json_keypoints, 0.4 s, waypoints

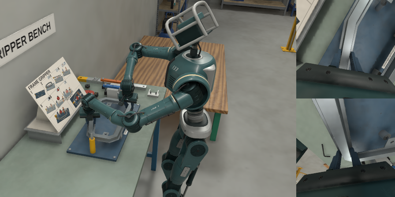R 368 -134 86, -7 -36 -93, 98 -19 0, 28. L 577 51 86, 5 -36 -93, -99 -13 0, 28. Base. Camera 259 1423 1086, 0 -86 -51, -100 -2 5
{"right": {"points": [376.5, -90.6, 197.9, 344.5, -129.6, 86.4, 391.9, -138.6, 86.4]}, "left": {"points": [571.3, 94.4, 197.4, 553.3, 48.0, 85.6, 601.0, 54.4, 85.6]}, "base": [0.0, 0.0, 0.000]}

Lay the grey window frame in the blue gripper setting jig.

{"right": {"points": [376.1, -89.8, 187.0, 358.1, -131.2, 75.4, 377.7, -135.0, 75.4]}, "left": {"points": [570.5, 94.6, 186.6, 566.2, 49.8, 74.9, 586.1, 52.4, 74.9]}, "base": [0.0, 0.1, 0.000]}
